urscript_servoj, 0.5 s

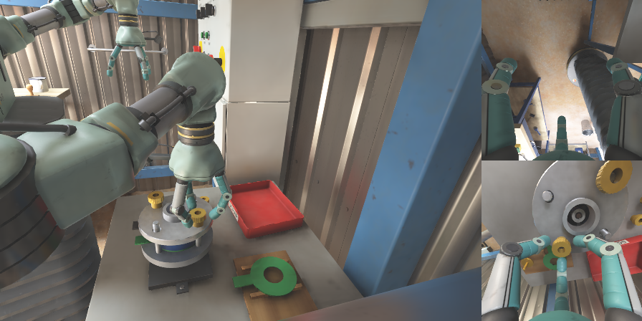R joints 53 72 -46 115 -141 127 144, 394 -413 158, 0 1 -100, 87 49 0, 42, tips 0 -29 147, 25 15 146, -25 14 147. L joints 116 46 -95 110 -109 119 -54, 438 220 329, 0 0 -100, 21 -98 0, 142, tips 0 82 147, 71 -41 147, -71 -41 147. Torso joints 381. Base. Camera 235 -782 462, 51 74 -43, 84 -54 5
servoj([0.9177, 1.2643, -0.7985, 2.0144, -2.4622, 2.2132, 2.5119]) # right
rq_move(180) # right
set_thumb([0.000, -0.029, 0.147]) # right
set_index([0.025, 0.015, 0.146]) # right
set_middle([-0.025, 0.014, 0.147]) # right
servoj([2.0208, 0.7982, -1.6559, 1.9143, -1.9032, 2.0810, -0.9402]) # left
rq_move(0) # left
set_thumb([0.000, 0.082, 0.147]) # left
set_index([0.071, -0.041, 0.147]) # left
set_middle([-0.071, -0.041, 0.147]) # left
set_torso([0.381])
set_base([0.000, 0.000, 0.0000])

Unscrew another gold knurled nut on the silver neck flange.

servoj([0.9169, 1.2636, -0.7987, 2.0152, -2.4627, 2.2125, 2.5120]) # right
rq_move(212) # right
set_thumb([0.000, -0.019, 0.147]) # right
set_index([0.016, 0.009, 0.147]) # right
set_middle([-0.017, 0.010, 0.147]) # right
set_base([0.000, 0.000, 0.0004])
